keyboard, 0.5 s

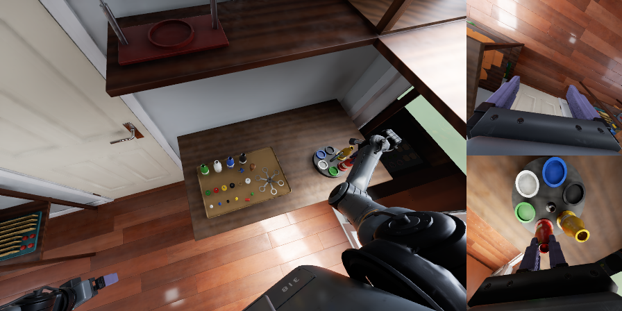R 629 813 345, 0 100 0, 23 0 97, 21. L -447 692 -168, 0 100 0, -85 0 -52, 94. Base. Head -31 66. Camera 943, 0 91 41, 100 0 0

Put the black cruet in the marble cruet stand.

R> z12
